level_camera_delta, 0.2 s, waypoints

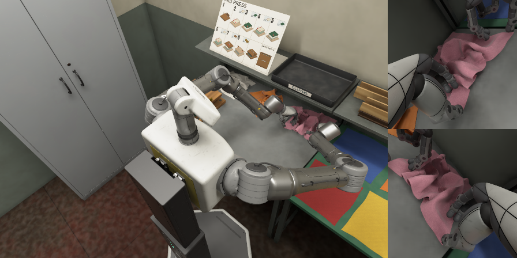R 518 1246 901, 0 100 1, 35 0 93, 34, tips 14 26 135, 25 75 135, 7 76 135, -11 44 71. L 386 1246 1025, 0 100 0, -95 0 -33, 33, tips 15 -26 134, 26 -75 135, 7 -76 135, -11 -43 72. Base. Camera 2050, -10 76 64, 99 14 0

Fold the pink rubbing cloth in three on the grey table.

R500504500t500500500i500499500m500500500r500500500 L500504500500500500501t500500500i500499500m500500500r500500500 B500500500
